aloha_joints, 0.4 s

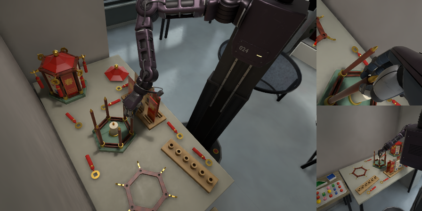R joints 71 66 -116 104 14 -41 95, 463 -310 208, 4 -1 -100, 99 -15 4, 6, tips 13 31 104, 21 49 105, 4 50 104, -8 36 47, -18 35 43. Torso joints 884. Base. Camera 853 -21 910, -57 -25 -78, -54 83 12
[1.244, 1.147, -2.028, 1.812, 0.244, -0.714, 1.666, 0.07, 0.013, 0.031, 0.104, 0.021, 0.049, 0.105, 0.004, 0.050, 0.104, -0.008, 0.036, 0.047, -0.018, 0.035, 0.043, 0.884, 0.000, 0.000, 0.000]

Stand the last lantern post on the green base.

[1.198, 1.120, -2.020, 1.760, 0.212, -0.689, 1.698, 0.00, 0.014, 0.046, 0.098, 0.019, 0.043, 0.102, 0.004, 0.042, 0.102, -0.009, 0.036, 0.047, -0.018, 0.035, 0.043, 0.883, 0.000, 0.000, 0.000]
